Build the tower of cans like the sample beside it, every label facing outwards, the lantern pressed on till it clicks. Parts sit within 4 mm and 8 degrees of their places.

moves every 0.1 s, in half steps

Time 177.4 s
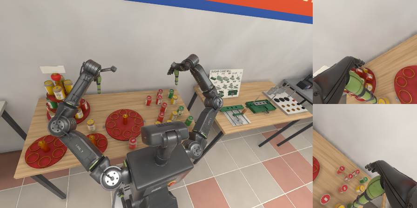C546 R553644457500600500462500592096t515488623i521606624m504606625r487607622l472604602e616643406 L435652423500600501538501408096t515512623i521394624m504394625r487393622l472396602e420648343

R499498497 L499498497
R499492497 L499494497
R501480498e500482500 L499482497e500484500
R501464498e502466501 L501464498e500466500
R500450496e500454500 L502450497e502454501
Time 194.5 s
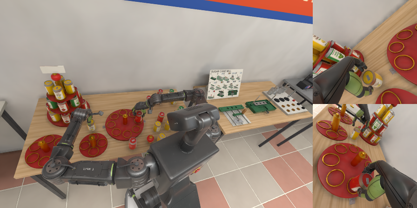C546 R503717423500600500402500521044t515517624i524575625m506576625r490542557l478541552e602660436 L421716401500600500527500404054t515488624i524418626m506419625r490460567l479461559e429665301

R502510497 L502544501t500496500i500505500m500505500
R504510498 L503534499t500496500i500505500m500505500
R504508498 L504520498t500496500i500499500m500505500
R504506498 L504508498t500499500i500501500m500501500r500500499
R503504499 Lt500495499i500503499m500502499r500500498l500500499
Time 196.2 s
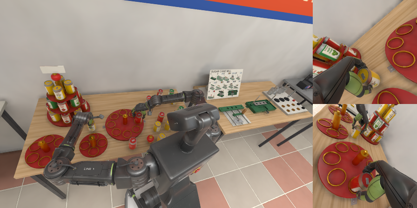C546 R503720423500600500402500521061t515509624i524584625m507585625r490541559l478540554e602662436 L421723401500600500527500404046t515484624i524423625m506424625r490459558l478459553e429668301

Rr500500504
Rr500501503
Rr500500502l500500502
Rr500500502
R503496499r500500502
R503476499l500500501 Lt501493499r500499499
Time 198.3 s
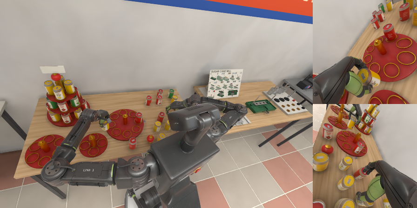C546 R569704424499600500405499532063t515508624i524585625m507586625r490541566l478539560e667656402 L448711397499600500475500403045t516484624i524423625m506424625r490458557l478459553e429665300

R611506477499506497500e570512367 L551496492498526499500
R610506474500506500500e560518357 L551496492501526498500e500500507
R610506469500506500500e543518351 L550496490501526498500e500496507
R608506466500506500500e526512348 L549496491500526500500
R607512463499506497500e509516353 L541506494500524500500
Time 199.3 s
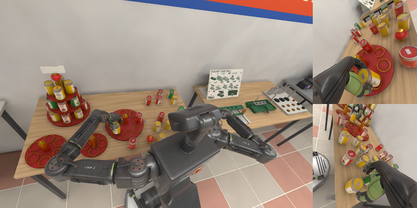C546 R617710409499600500409499541063t515508624i524585625m507586625r490541566l478539560e679662337 L467713394500600500442500418045t516484624i524423625m506424625r490458557l478459553e429667305

R504508500501502498500
L500500500
hold
hold
hold
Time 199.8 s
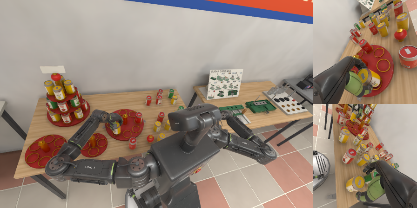C546 R618711409500600500409500541063t515508624i524585625m507586625r490541566l478539560e679662337 L467714394500600500442500419045t516484624i524423625m506424625r490458557l478459553e429667305

hold
L497500501
R497500501
L497500501
hold
hold
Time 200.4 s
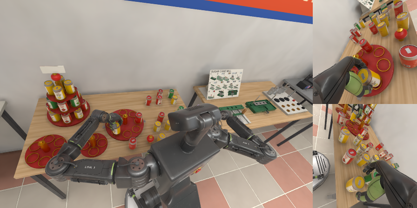C546 R618711409500600500409500541063t515508624i524585625m507586625r490541566l478539560e679662337 L466714394500600500442500419045t516484624i524423625m506424625r490458557l478459553e429667305

R497518501t500504500i500495500m500497500 L499502502
R497538501t500506500i500494500m500495500e500508504 L498508503
R497548501e500508507 L497512505
R499548502t500505500i500495500m500495500e500508507 L498512503502498501500
R500536500t500504500i500495500m500495500e500506504 L499510502
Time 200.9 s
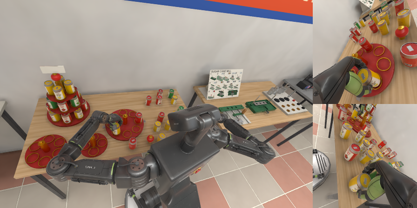C546 R617721409500600500409500541052t515513624i524579625m507581625r490541566l478539560e679664338 L466717395500600500442500418045t516484624i524423625m506424625r490458557l478459553e429668305

R500520500t500504500i500495500m500495500e499506502 L498508499500500500500
R500508500t500504500i500501500m500495500 L498508499
R500502500t500503500i499500500m500499500 L500504500
Rt500507499i499498500m500499499r500500497l501501498
Rm500498499
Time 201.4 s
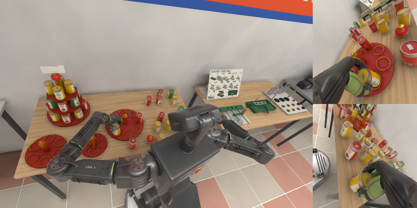C546 R617724409500600500409500541047t515516624i523577625m507578625r490541565l479539559e679664338 L466719395500600500442500418045t516484624i524423625m506424625r490458557l478459553e430669305

Rt500507499i500496500m500496499r500500497l501500497
Rr500500497l500500498
Ri500496500l500500498 L500500500t501495500i499503500
Rr500500497l500500498 Lt500498500i500501500m500501500
Lt500501500i500499500m500499500
Rr500500497l500501498 L498500499t500503500i500497500m500496500
Lt500505500i500495500m500495500
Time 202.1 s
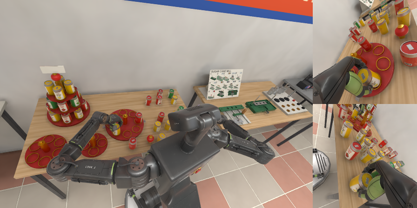C546 R617724409500600500409500541046t515516624i524576626m507577625r490541560l479540555e679664338 L466719395500600500442500418049t516485624i524421625m506422625r490458557l478459553e430669305

Lt500508500i500492500m500491500r500502503l500502502
Rr500501499l500501498 Lt500506500i500495500m500494500r500503504l500501504
Li500497500r500501506
Lr500500505l500500503
hold
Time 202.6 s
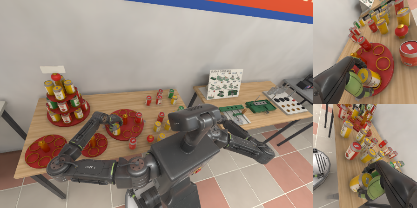C546 R617724409500600500409500541046t515516624i524576626m507577625r490542558l478541552e679664338 L466719395500600500442500418063t515492624i524415625m506415625r490460563l478460557e430669305

Lr500500502l501500502
Lr500500502
L499498502
L499486502l500501501
L500472500
L500454500500502500500
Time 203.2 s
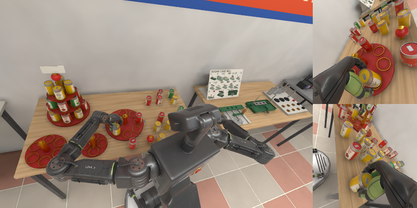C546 R617724409500600500409500541046t515516624i524576626m507577625r490542558l478541552e679664338 L466717395500600500442500418063t515492624i524415625m506414625r490460566l478461559e429668305

R498496499 L503440502500504500500
R496474502500496500500 L514446499500510500500
R492446507500492500500 L527460497500514500500
R478418517500484500500e509494540 L547472495500520500500
R468402528500476500500e511498573 L564480493500522500500
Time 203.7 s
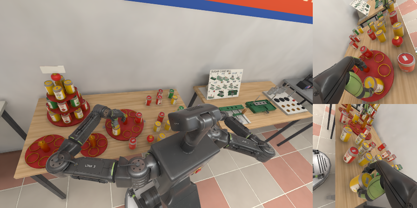C546 R615714411500600500407500536046t515516624i524576626m507577625r490542558l478541552e680663342 L472704394500600500434500425063t515492624i524415625m506414625r490460566l478461559e429664308

R458402536500472500500e511494601 L571488493498522499500
R451416541497472501500 L573492494498524499500e504498537
R435444548497472501500 L574494492501524498500
R423472557500474500500 L571492493501522498500
R410492559500472500500 L562502492498520499500
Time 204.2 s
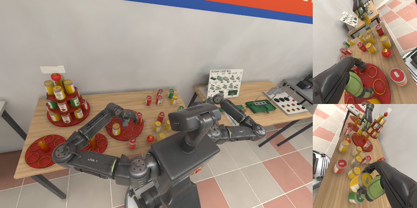C546 R603696421500600499401500513046t515516624i524576626m507577625r490542558l478541552e680659374 L490702393500600500421500439063t516492624i524415625m506414625r490460566l478461559e431664318

R402496561502472501500 L550506494500518500500
R398498556502472501500 L531510495501512498500
R397498549502472501500 L516512496501506498500
R394496543502472501500 L507512495
R395496538502472501500e411486601 L505508496e500506500
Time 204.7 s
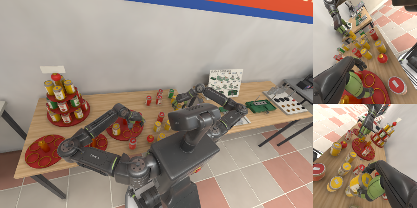C546 R574696438500600499401500484046t515516624i524576626m507577625r490542558l478541552e663655409 L500705392500600500414500449063t515492624i524415625m506414625r490460566l478461559e432666323

R391496532502470501500e404484590 L502502497500500500500e501496503
R390494526502472501500 Le501496503
R389496519502472501500
R388498514502472501500
R388506509502472501500
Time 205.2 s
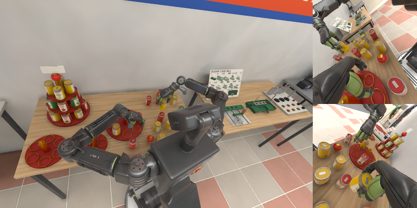C546 R544696445500600499409500458046t515516624i524576626m507577625r490542558l478541552e634652430 L501705392500600500414500449063t515492624i524415625m506414625r490460566l478461559e432666323

R390512503502472501500
R391520497502472501500
R391526492502472501500e376510518
R391530488502472501500e372514509
R394530483502470501500e369514498
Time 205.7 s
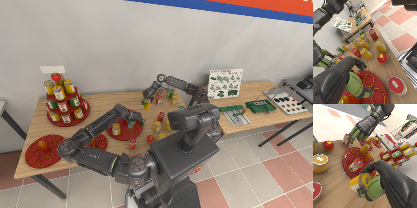C546 R515703444500600499423500436046t515516624i524576626m507577625r490542558l478541552e601655437 L501705392500600500414500449063t516492624i524415625m506414625r490460566l478461559e432666323

R396532479502472501500
R402534478502472501500
R423532478502478501500
R448532481502484501500
R476524490502490501500
